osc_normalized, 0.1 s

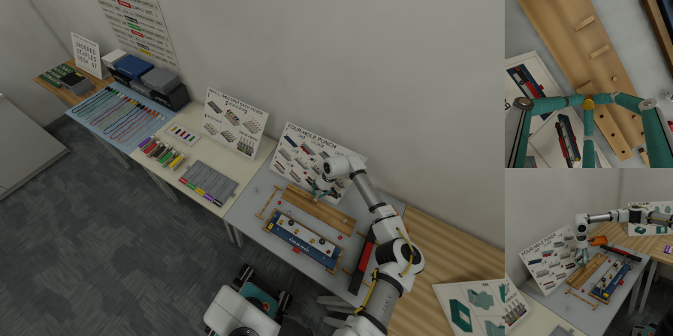R 640 -6 65, 0 0 -100, -49 87 0, 12, tips 0 -13 199, 11 6 199, -11 6 199. Base. Camera 94 32 1044, 45 29 -85, 54 -84 0

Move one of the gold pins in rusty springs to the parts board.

[0.000, -0.004, -0.015, 0.000, 0.000, 0.000, 1.00, 0.000, 0.000, 0.000, 0.000, 0.000, 0.000, 0.000, 0.000, 0.000, 0.000, 0.000, 0.000]
